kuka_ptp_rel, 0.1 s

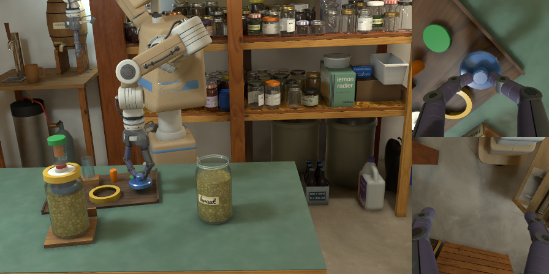R joints 154 23 -123 105 -74 53 72, 341 -225 298, 0 0 -100, 0 100 0, 126, tips 0 -74 146, 0 74 147. L joints 33 116 -53 115 -63 12 51, 172 589 63, 0 1 -100, -67 74 1, 19, tips 0 18 146, 0 -17 147. Torso joints 474. Base. Camera 224 1935 668, -18 -92 -35, -98 20 -5

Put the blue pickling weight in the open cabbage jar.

L: PTP_REL {A1 0.18, A2 1.97, A3 3.01, A4 0.06, A5 -2.28, A6 2.95, A7 1.46}
L: GRIP(3.7)
